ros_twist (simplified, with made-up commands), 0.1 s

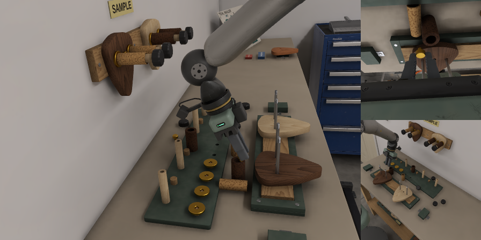R 477 148 105, -40 -2 -91, 5 -100 0, 18. Base. Camera 430 763 482, 27 -87 -42, -96 -26 -9

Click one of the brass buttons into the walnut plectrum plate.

twist: {linear: {x: -0.159, y: -0.111, z: -0.047}, angular: {x: -0.01, y: 0.17, z: -0.11}}
gripper: {position: 0.000}
cmd_vel: {linear: {x: 0.000, y: 0.000}, angular: {z: 0.00}}
